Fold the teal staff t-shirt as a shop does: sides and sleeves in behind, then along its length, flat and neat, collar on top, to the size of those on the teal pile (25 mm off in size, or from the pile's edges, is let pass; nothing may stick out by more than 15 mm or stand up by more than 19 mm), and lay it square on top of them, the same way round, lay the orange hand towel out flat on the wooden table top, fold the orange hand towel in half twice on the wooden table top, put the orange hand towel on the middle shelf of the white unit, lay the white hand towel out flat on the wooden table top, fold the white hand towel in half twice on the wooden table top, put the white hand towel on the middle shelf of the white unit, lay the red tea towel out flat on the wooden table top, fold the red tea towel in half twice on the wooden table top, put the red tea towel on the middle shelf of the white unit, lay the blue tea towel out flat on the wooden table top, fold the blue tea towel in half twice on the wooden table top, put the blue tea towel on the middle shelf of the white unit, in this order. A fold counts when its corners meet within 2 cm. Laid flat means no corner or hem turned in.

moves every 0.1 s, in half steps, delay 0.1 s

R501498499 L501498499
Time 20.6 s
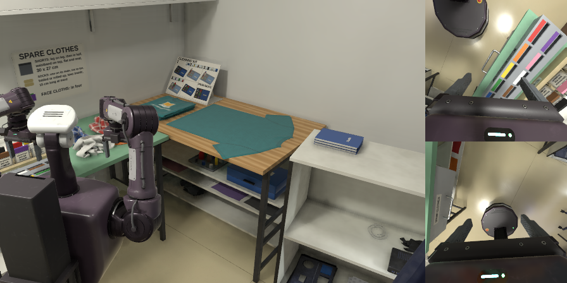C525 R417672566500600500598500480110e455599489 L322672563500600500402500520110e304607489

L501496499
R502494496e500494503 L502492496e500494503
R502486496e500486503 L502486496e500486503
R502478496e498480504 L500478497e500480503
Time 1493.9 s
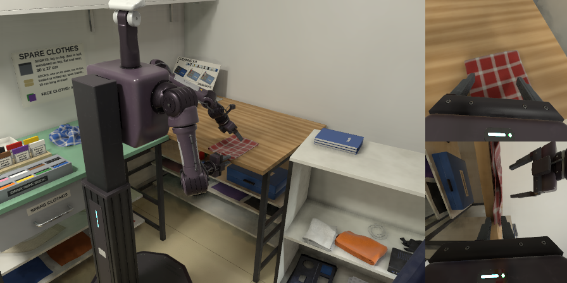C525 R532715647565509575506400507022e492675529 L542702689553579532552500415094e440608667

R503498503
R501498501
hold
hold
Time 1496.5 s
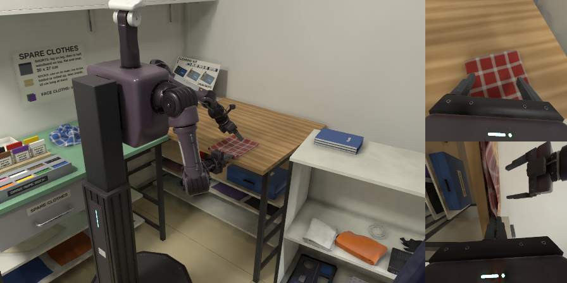C525 R533711649565509576505400507002e493675528 L542702689553579532552500415094e440608667

R508498512
R509498513
R508498512
R504500507
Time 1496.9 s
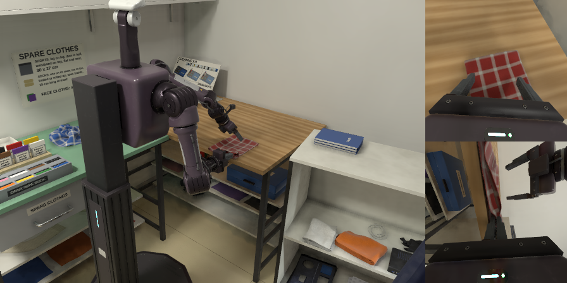C525 R535711651565509576505400507002e494675531 L542702689553579532552500415094e440608667

R501498504
hold
R499498499
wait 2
R497498497 L501504501
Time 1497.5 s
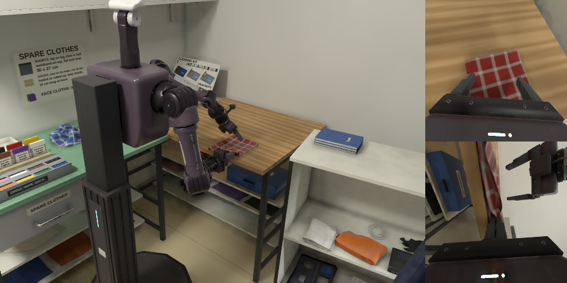C525 R535711652565509576505400507002e494675531 L542702689553579532552500415094e440608667

R495496494 L507508505
R493496493 L512514505
R492496491 L515518508
R492496491 L515518508
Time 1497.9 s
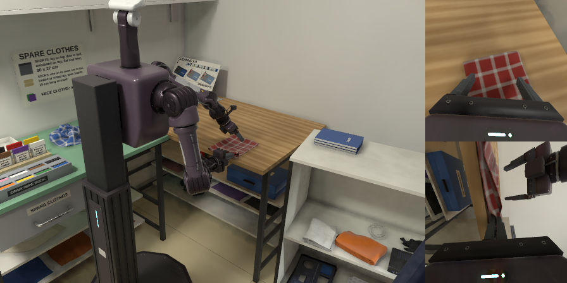C525 R534711651565509576505400507002e494675530 L545705690553579532552500415094e443612664

R492496494 L512514508
R492496494 L508512503e508530482
R493498495 L505512503e507532483
R493498495 L503512503
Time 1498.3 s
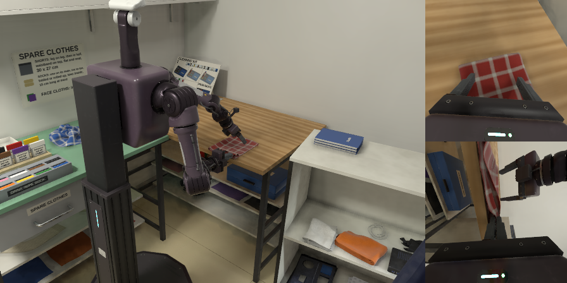C525 R533710649565509576505400507002e493675528 L548709691553579532552500415094e445618660

L503508503
R496498496 L501508501
L500506500
R497498497 L499504499
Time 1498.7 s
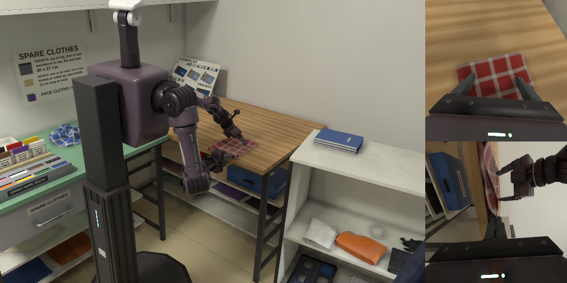C525 R533710649565509576505400507002e493674528 L549711692553579532552500415094e446620657

L497502500
hold
hold
L496498498
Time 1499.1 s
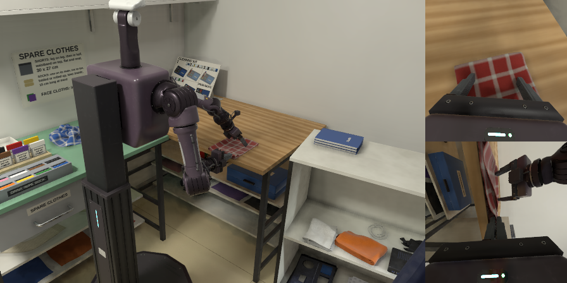C525 R533710648565509576505400507002e493674528 L549712692553579532552500415094e447621657

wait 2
R500500497
R502500496
R505498493
R506498492
R506498492
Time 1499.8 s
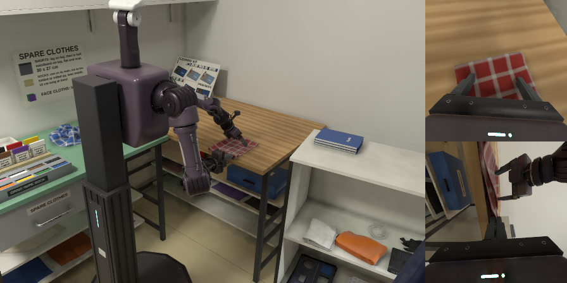C525 R534710648565509576505400507002e494674527 L549712692553579532552500415094e447621657

R507498493
R507498493
R507498493
R506498495
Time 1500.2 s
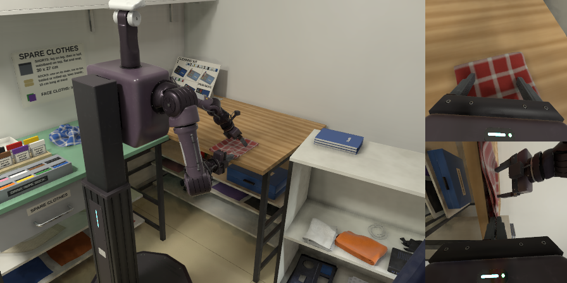C525 R536710646565509576505400507002e495674525 L549712692553579532552500415094e447621657

R503498495
hold
R499498499
hold
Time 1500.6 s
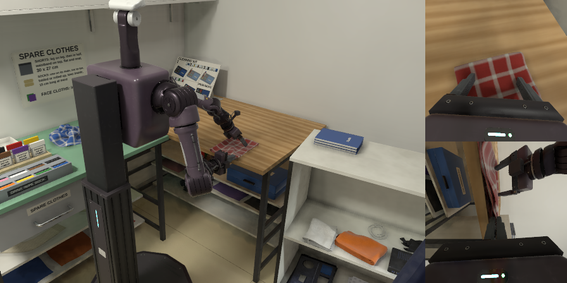C525 R537710645565509576505400507002e496673525 L549712692553579532552500415094e447621657

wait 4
R496498501
hold
hold
hold
L496490498500500503497
L493482498498500504490
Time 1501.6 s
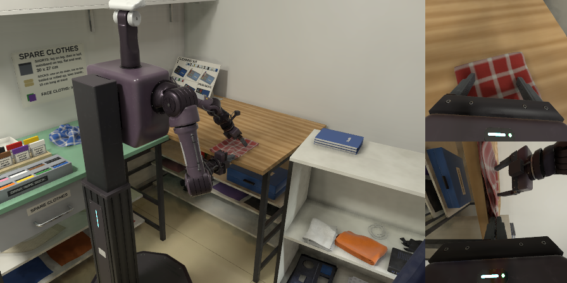C525 R537710645565509576505400507002e495673525 L549711692552579532552500415094e447620657

L489474494497500505500
L484470491495500507500
L477476489492498509488
L471486486492496512473
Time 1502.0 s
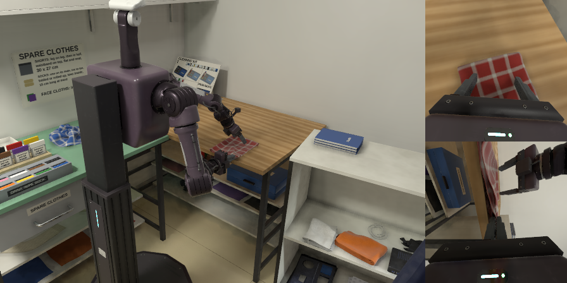C525 R537710645565509576505400507002e495673525 L547707691549582530552500415078e446615660

L463492477489494515500
L455492470488494516484
L445494466486492518500
L441494461486492518483
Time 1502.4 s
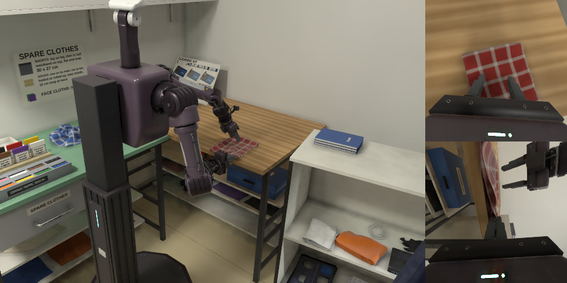C525 R537710645565509576505400507002e495673525 L537705684536590524557499418042e444611663

L437496459488492519500
L442498458488492519483
L449498460488492519500
R500498500 L454500463486492518496
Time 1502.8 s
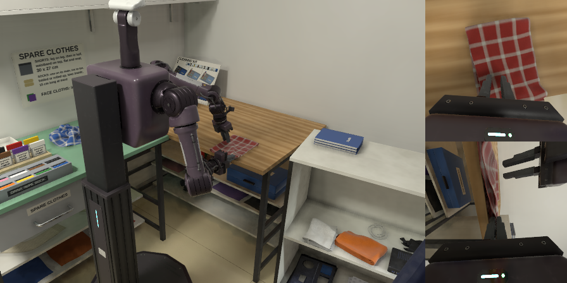C525 R537710645565509576505400507002e495673525 L526704677524596518561500421011e441608666

L464504468489494515500
L469508471491496511500
L475514474492496509500
L479518479494496508493
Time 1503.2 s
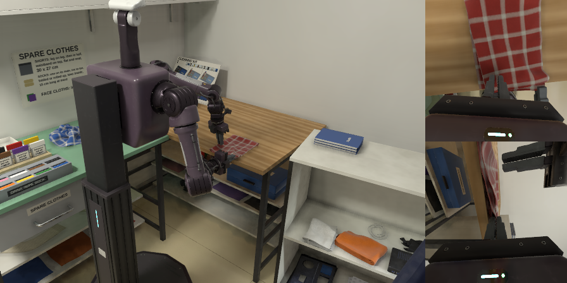C525 R537710646565509576505400507002e496673525 L519706670513599511565500424007e442609665

L484518485494498508500
L489516491494498505500
L495514494
L496512498
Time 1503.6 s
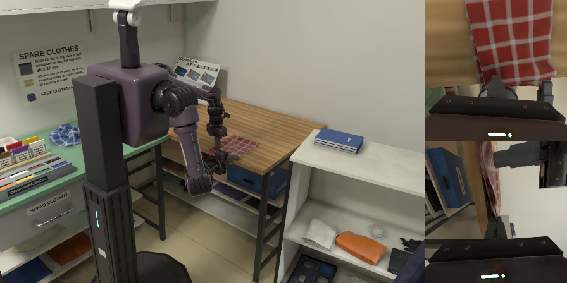C525 R537710646565509576505400507002e496673525 L517711667508599507566500425000e443612664

L497510500
L497510500
L497506500
L497504500
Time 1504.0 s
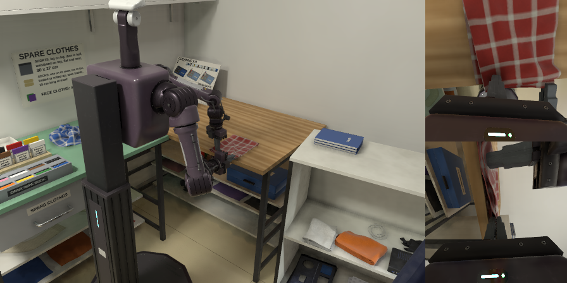C525 R537710646565509576505400507002e495673525 L517713667508599507566500425000e443613663

hold
hold
hold
L496498501
L494498502
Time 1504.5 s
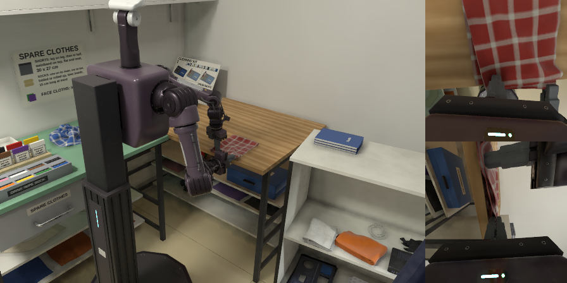C525 R537710645565509576505400507002e495673525 L516713667508599507566500425000e443613663

L491498502
L490498504
L488498505
L488500505
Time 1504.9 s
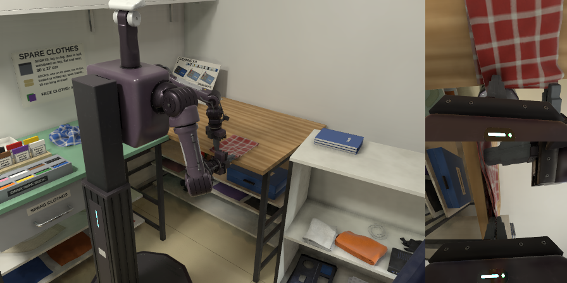C525 R537710646565509576505400507002e496673525 L515713668508599507566500425000e442613665

L488500505
L490498506
L490498506
L488498505
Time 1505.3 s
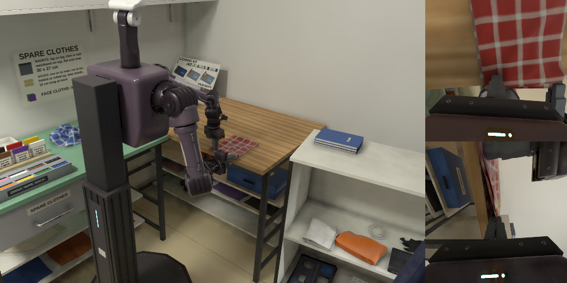C525 R537710646565509576505400507002e496673525 L513713670508599507566500425000e440613666

L490498504
hold
L496500501
hold
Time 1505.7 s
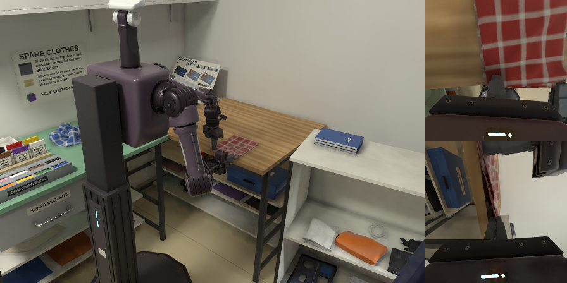C525 R537710646565509576505400507002e496673525 L512713670508599507566500425000e439612667

hold
L497498500
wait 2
L496498501
L494498502
L493500504
L491500502
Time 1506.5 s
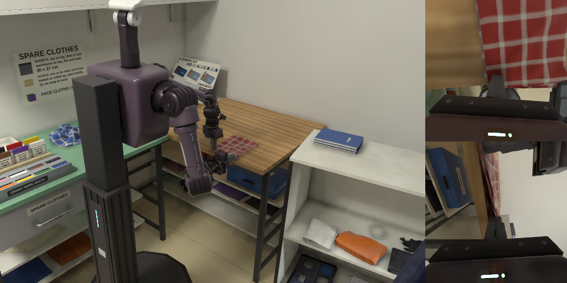C525 R537710646565509576505400507002e496673525 L512713671508599507566500425000e438612668

hold
hold
L497500500
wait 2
L497494500
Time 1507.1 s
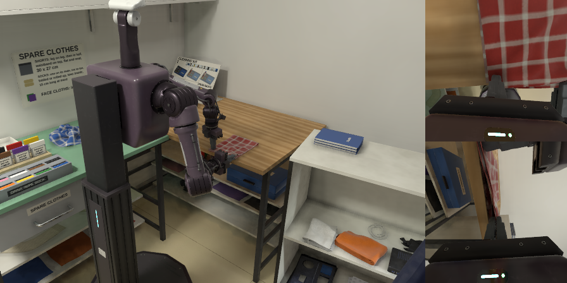C525 R537710646565509576505400507002e496673525 L511713671508599507566500425000e438612668

L497488500
L499482499
L500478500500500500514
L503478500503502497508
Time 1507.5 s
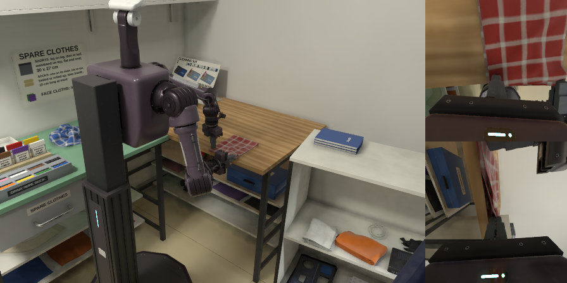C525 R537710646565509576505400507002e496673525 L511709672509599507566500425000e438611669

L506480500506502495524
L521480508509504489500
L539480519514508482540e504484499
L551482527515508481536e507488493
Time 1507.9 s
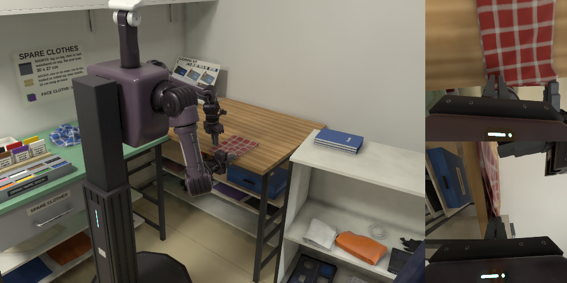C525 R537710646565509576505400507002e495673525 L518706674519597515563500422014e437607669

L559484530515508481540
L560486532515508481539
L558490532515508478534
L552496531514506480500
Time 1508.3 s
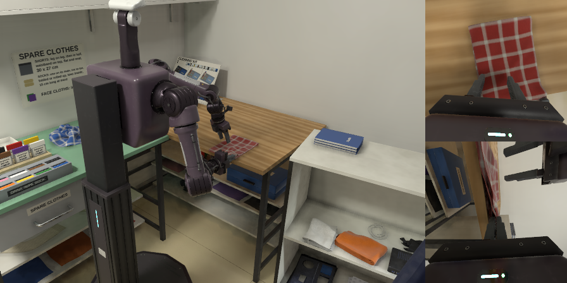C525 R537710646565509576505400507002e495673525 L530703681532592523558500419065e440608667

L548502530511506482514
L548508527511506485500
L546510528511504485509
L542510524509504484500
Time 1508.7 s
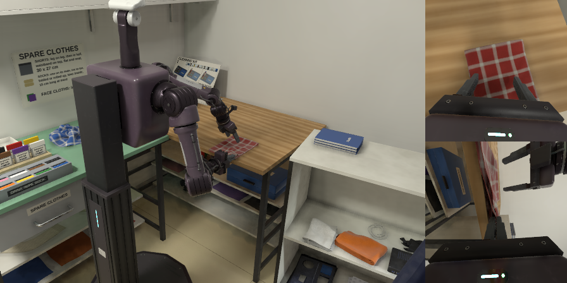C525 R537710646565509576505400507002e495673525 L542705688544585529555500416088e443612663

L537512523511504482508
L526514517511504482500
L515512511509504486500
L507510505506504492500
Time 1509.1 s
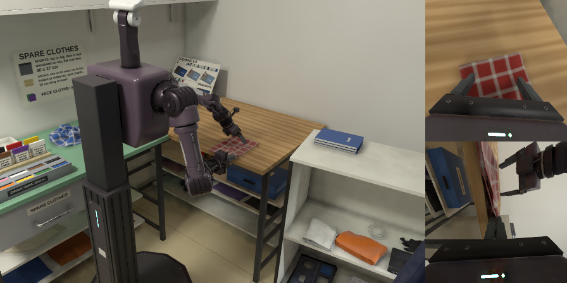C525 R537710646565509576505400507002e495673525 L548708692553578533553500415096e444618661

L503510500502502496500
L500512500
L499510501
L497508500
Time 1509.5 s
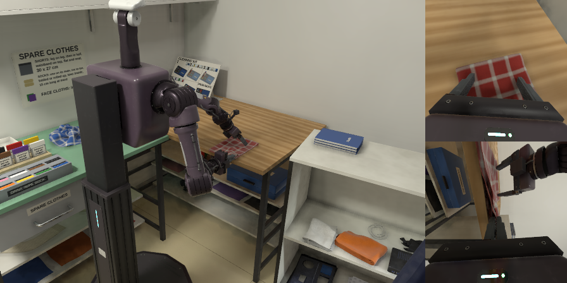C525 R537710645565509576505400507002e495673525 L549711692555577533552500414096e445620659

L497506500
L496502498
hold
hold
